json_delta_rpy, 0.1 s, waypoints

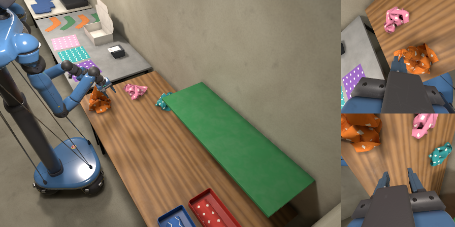R 456 -165 218, 34 1 -94, 94 0 34, 52. L 396 41 218, 63 -3 -78, -54 -74 -40, 2. Base. Camera 126 -1480 1348, 38 59 -72, 85 -52 2

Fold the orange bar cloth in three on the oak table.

{"right": {"position": {"x": 0.3, "y": -0.2, "z": 0.1}}, "left": {"position": {"x": 57.7, "y": -16.0, "z": 106.5}, "rotation": {"roll": 17.3, "pitch": -5.4, "yaw": -14.8}, "grip": 0.00}, "base": {"forward": 0.1, "left": -0.7, "turn_left": 0.0}}
